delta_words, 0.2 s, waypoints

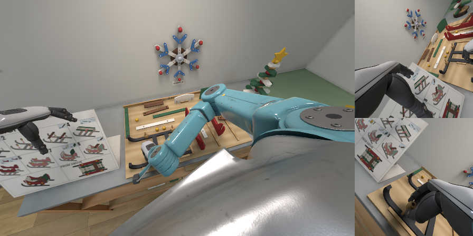R -129 531 186, -15 99 -7, -47 -1 88, 17, tips 15 31 124, 24 63 125, 7 63 125. L -379 329 194, 1 100 0, -18 0 -98, 96, tips 15 12 123, 21 -106 124, 4 -106 125. Base. Head -35 52. Camera 624, 0 79 62, 100 0 0

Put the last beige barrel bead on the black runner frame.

R down 6 close 15t500506498i499498499m500496498 B500500500
